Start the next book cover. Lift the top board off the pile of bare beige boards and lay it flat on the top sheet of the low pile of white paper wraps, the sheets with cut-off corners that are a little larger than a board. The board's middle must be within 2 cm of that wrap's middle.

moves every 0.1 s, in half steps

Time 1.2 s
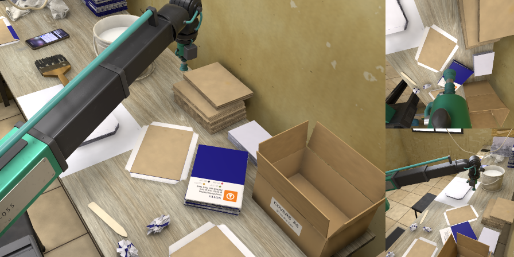C542 R500677506500600500583500555040e485633483

R552538588
R552540588
R552542588
R554544588
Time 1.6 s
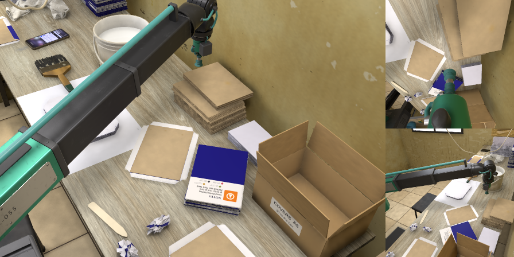C542 R510686524500600500583500555040e496640501

R552544584
R552548584
R549552581
R543548571
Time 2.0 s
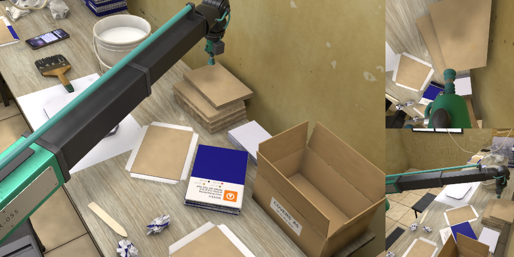C542 R521696541500600500583500555040e506648518

R534540555
R523526539
R514516522
R506508511
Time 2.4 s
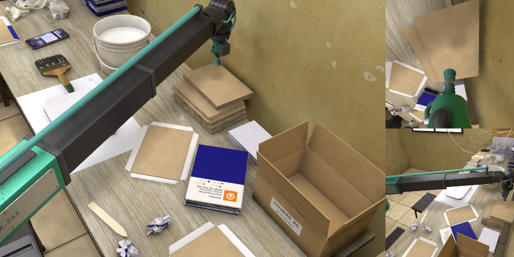C542 R525701548500600500583500555040e511654527

hold
hold
R500502500
R503518504
R505538507500500500460
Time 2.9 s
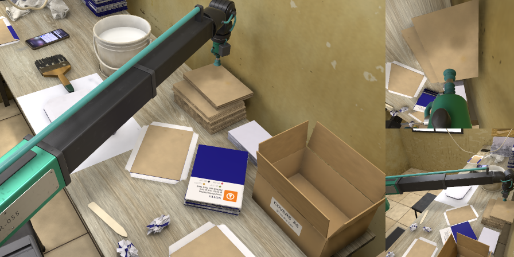C542 R525702549500600500583500555040e512655528

R506562511
R506574511
R506572509
R503558506
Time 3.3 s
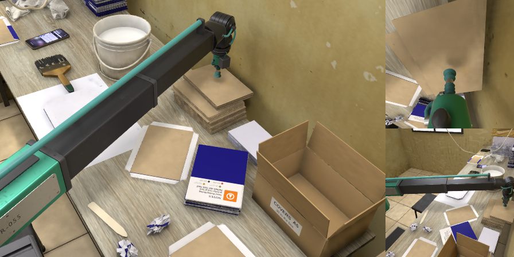C542 R527716551500600500583500555000e513667530

R500544502
R500532500
R500516500
hold
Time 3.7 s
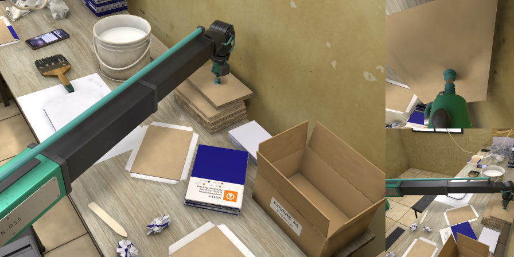C542 R527722551500600500583500555000e513673530

hold
R500492500
R498474498
R491450496
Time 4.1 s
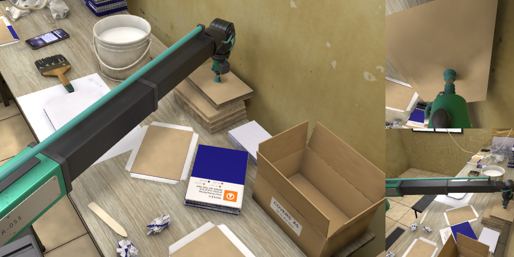C542 R526719551500600500583500555000e513671530

R481438493
R472448493
R470466493
R479482494
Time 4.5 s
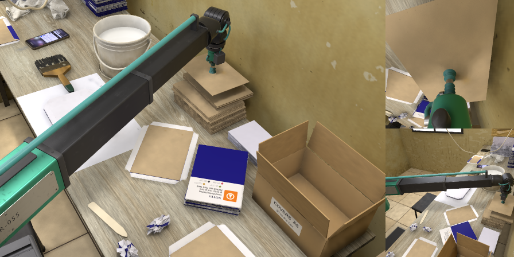C542 R521709549500600500583500555000e509662528

hold
hold
hold
R483500495
R464498490
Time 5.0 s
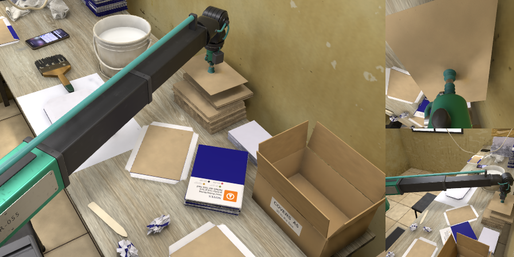C542 R520709549500600500583500555000e507662528

R438498483
R419498478
R404498473
R397498472
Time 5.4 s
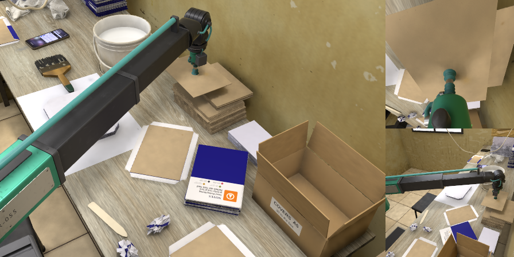C542 R505709545500600500583500555000e492661523

R393500468
R393500470
R395502470
R393504470
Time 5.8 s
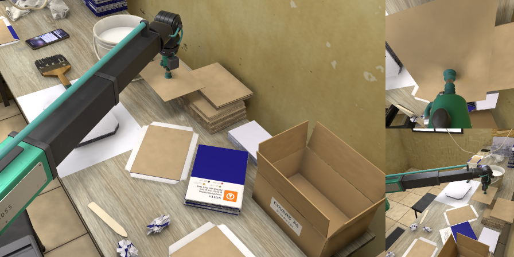C542 R482709538500600500583500555000e472661516

R395506470500502500500
R395506470
R393508470
R395510470
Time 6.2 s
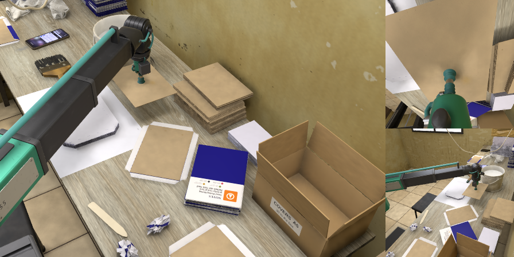C542 R461710532501600500584499555000e452663509

R393514470
R393518470500502502500
R395522470
R397526472
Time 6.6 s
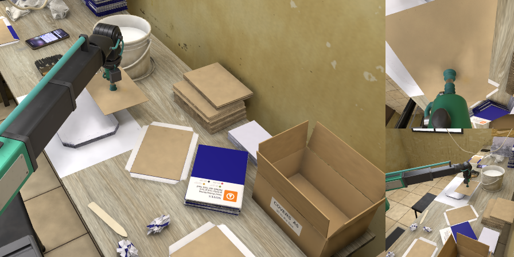C542 R439714526500600500584500554000e433666501

R399532471
R404540473
R417552476
R434560481
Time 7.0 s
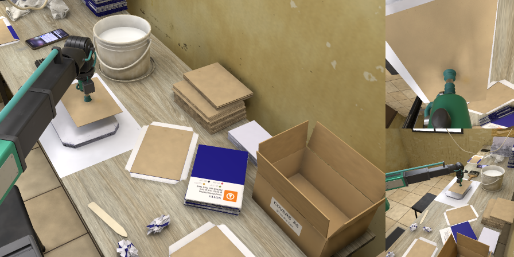C542 R420722520500600500584500554000e415673495

R459558489
R481550495
R496540499
R498530500
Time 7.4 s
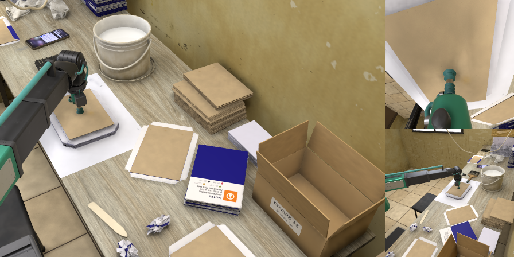C542 R414733519500600500584500554000e411682494

hold
R500506500
hold
R500506500
R500506500500500500530
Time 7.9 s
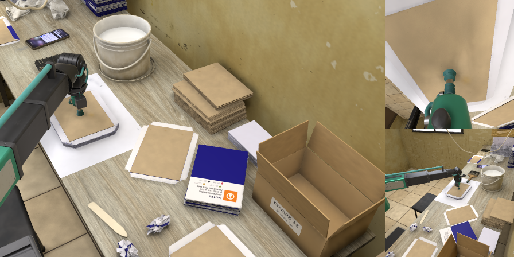C542 R414734519500600500584500554000e411683494

hold
R500502500
R500500500
R500496500
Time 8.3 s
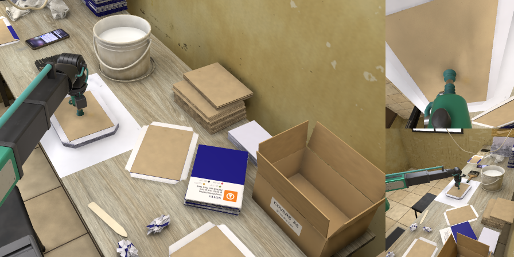C542 R414734519500600500584500554040e411683494

R500480500
R500462500
R500438500
R500418500
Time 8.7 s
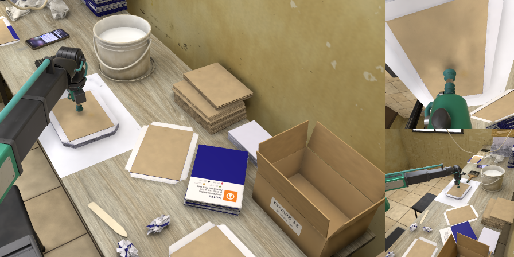C542 R414727519500600500584500554040e411677494

R500408500
R500412500
R500426500
R500448500
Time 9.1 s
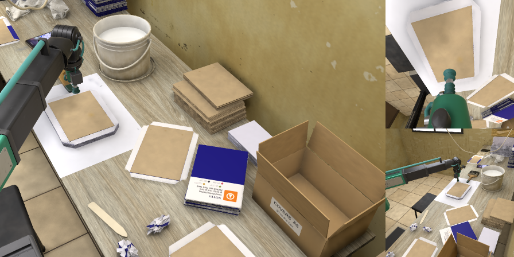C542 R414709519500600501584500554040e411662494

R500474500
hold
hold
hold
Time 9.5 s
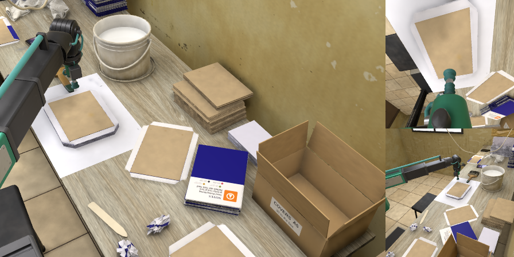C542 R414706519500600500584500554040e411659494

hold
hold
hold
hold
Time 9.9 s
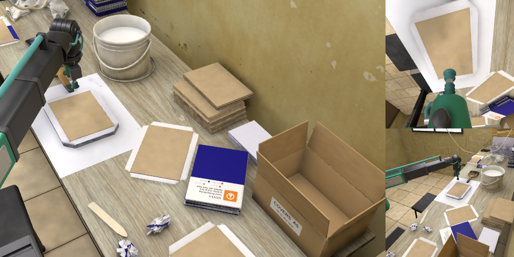C542 R414706519500600500584500554040e411659494

hold
hold
hold
hold
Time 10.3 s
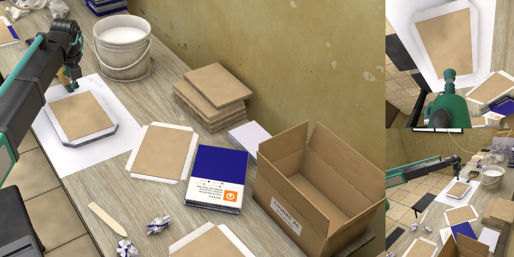C542 R414706519500600500584500554040e411659494

done
